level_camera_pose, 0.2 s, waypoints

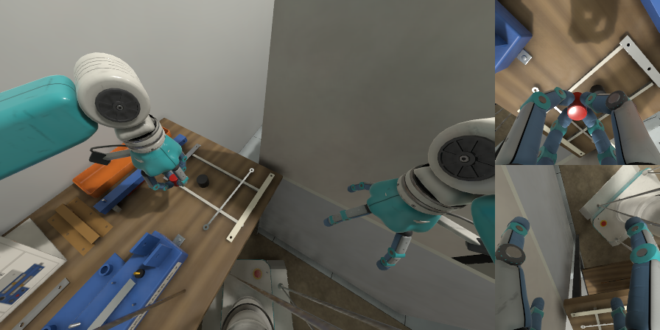R 234 331 94, 1 100 0, -100 1 0, 126, tips 0 -73 123, 72 0 123, 0 72 123, -72 0 123. L -168 330 192, -1 100 0, -86 -1 50, 14, tips 0 13 122, 14 0 122, 0 -14 122, -14 0 122. Base. Head 0 55. Camera 452, 0 82 57, 100 0 0
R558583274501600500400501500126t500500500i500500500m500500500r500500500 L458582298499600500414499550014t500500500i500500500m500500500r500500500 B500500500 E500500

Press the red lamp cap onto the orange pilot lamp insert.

R558583273501600500400501500126 L458582298499600500414499550000t500481487i472500480m500529480r529500479 B495498528
